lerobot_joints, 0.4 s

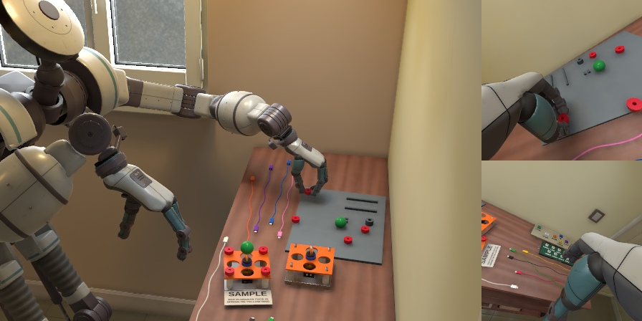R joints 83 65 -30 126 -112 98 -135, 618 -331 319, 0 0 -100, 100 0 0, 119, tips 21 -14 152, 30 130 154, 6 130 155. L joints 49 65 -24 110 42 -75 48, 701 470 50, 0 0 -100, -95 -30 0, 15, tips 21 -39 153, 34 -76 155, 9 -74 154. Torso joints 465. Base. Camera 1216 -1279 1059, -35 82 -45, 92 40 1
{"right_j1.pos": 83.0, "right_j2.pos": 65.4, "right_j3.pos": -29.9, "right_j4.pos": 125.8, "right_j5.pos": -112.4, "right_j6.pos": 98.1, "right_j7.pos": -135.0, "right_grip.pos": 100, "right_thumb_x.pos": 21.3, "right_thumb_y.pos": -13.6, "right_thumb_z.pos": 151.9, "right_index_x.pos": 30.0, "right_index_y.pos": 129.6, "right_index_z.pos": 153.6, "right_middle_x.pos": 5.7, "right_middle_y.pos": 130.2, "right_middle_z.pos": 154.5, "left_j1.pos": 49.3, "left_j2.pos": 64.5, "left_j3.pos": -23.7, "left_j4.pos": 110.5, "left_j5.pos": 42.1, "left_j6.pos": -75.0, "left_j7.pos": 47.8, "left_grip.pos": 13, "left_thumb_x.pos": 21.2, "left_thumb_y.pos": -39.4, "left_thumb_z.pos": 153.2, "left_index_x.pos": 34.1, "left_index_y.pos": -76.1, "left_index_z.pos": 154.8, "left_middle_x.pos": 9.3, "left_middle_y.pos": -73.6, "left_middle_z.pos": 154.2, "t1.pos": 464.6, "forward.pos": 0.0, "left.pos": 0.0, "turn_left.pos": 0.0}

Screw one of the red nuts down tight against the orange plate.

{"right_j1.pos": 83.0, "right_j2.pos": 65.5, "right_j3.pos": -29.9, "right_j4.pos": 125.8, "right_j5.pos": -112.4, "right_j6.pos": 97.9, "right_j7.pos": -135.0, "right_grip.pos": 100, "right_thumb_x.pos": 21.2, "right_thumb_y.pos": -13.5, "right_thumb_z.pos": 151.9, "right_index_x.pos": 30.0, "right_index_y.pos": 129.5, "right_index_z.pos": 153.6, "right_middle_x.pos": 5.7, "right_middle_y.pos": 130.2, "right_middle_z.pos": 154.5, "left_j1.pos": 58.7, "left_j2.pos": 53.4, "left_j3.pos": -28.7, "left_j4.pos": 113.0, "left_j5.pos": 30.2, "left_j6.pos": -96.3, "left_j7.pos": 63.4, "left_grip.pos": 0, "left_thumb_x.pos": 23.3, "left_thumb_y.pos": -50.4, "left_thumb_z.pos": 150.2, "left_index_x.pos": 32.2, "left_index_y.pos": -68.4, "left_index_z.pos": 152.8, "left_middle_x.pos": 8.3, "left_middle_y.pos": -69.7, "left_middle_z.pos": 152.2, "t1.pos": 464.5, "forward.pos": 0.0, "left.pos": 0.1, "turn_left.pos": 0.0}
